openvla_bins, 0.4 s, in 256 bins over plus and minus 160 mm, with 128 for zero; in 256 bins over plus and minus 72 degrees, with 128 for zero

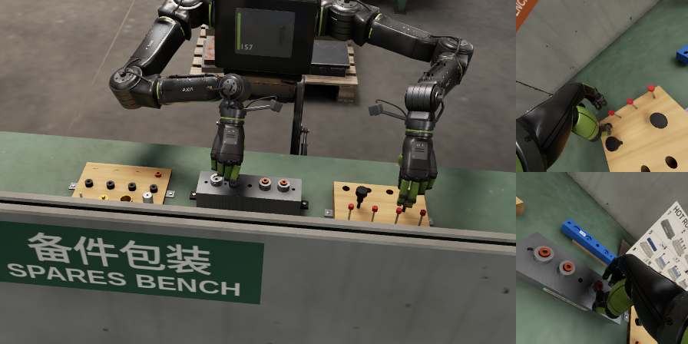R -60 16 1439, -6 75 66, -8 65 -75, 13, tips 17 27 106, 17 67 108, 7 44 74, -9 40 65, -22 39 59. L 334 49 1337, -4 73 68, 7 -67 73, 37, tips 15 -21 124, 24 -73 125, 6 -72 125, -10 -40 66, -21 -39 59. Base. Camera 1869, 4 -73 -68

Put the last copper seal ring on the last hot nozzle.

89 100 121 129 123 123 35 128 128 128 128 128 128 128 128 128 128 128 128 128 128 128 128 128 128 128 128 128 97 128 128 128 128 128 128 128 128 128 128 128 128 128 128 128 128 128 128
